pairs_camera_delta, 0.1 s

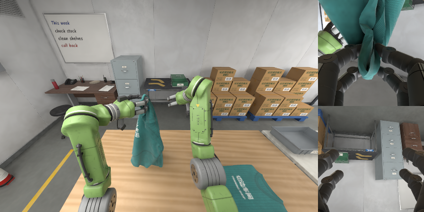R 116 -25 644, -15 16 97, -98 11 -17, 92, tips 19 -54 146, 18 54 146, -18 54 146, -18 -54 146. L -71 -21 492, 56 -26 78, -82 -31 48, 1, tips 18 9 144, 18 -7 143, -18 -9 144, -18 8 143. Base. Head 0 33. Camera 1669, 0 -84 -55

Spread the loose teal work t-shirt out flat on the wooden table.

R: position x=+0 y=+0 z=+0 grip=+1 thumb thumb_x=+0 thumb_y=-1 thumb_z=+0 index index_x=+0 index_y=+0 index_z=+0 middle middle_x=+0 middle_y=+0 middle_z=+0 ring ring_x=+0 ring_y=+0 ring_z=+0 | L: position x=+0 y=+0 z=+0 rotation rx=+0.1 ry=+0.0 rz=+0.0 grip=-1 thumb thumb_x=+0 thumb_y=-22 thumb_z=-12 index index_x=+0 index_y=+29 index_z=-18 middle middle_x=+0 middle_y=+31 middle_z=-19 ring ring_x=+0 ring_y=-29 ring_z=-19 | base forward=+0 left=+0 turn_left=+0.0 | head pan=+0.0 tilt=+0.1
